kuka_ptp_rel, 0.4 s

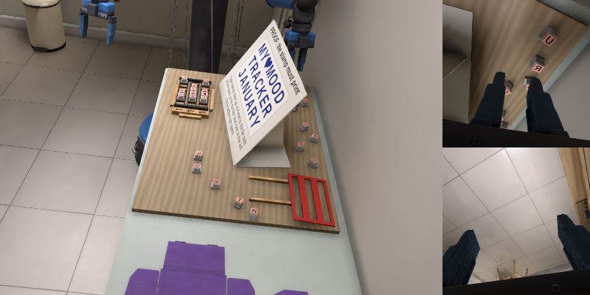R joints 23 -7 116 2 -95 -7, 418 -349 126, 25 -7 -97, 26 97 0, 94. L joints 23 -7 116 2 -95 -7, 418 350 126, 25 7 -97, -26 97 0, 28. Torso joints 772. Base. Camera 1689 103 839, -74 2 -67, -8 99 12

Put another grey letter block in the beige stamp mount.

R: PTP_REL {A1 0.06, A2 0.06, A3 -0.10, A4 0.03, A5 0.02, A6 -0.05}
L: PTP_REL {A1 -0.10, A2 0.01, A3 0.00, A4 -0.05, A5 -0.01, A6 0.08}
SET_base({forward 10.9, left 63.6, turn_left -7.14})
